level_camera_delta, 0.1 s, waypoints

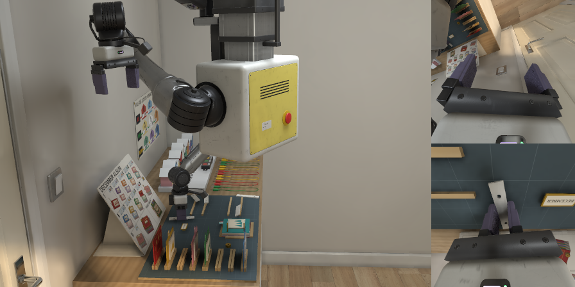R -170 827 1831, 0 100 0, 8 0 -100, 19. L -259 184 1221, 3 100 -1, -62 1 -78, 94. Base. Camera 855, -1 27 96, 100 3 0

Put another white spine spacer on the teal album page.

R544477469501500500481 L500501500 B500500500
